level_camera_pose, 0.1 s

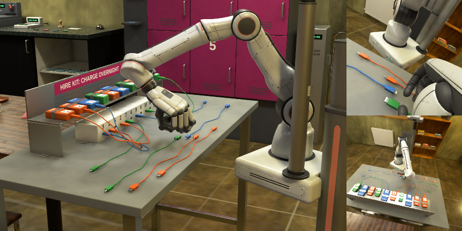R 9 552 1682, 7 98 16, 92 0 -38, 10, tips 24 44 155, 25 89 156, 9 62 105, -14 57 94, -30 55 84. Base. Camera 1401, 0 28 96, 100 0 0
R502638670507598516592500462010t500500500i500500500m500500500r500500500l500500500 B500500500

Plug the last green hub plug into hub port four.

R503642673507598517592500461010
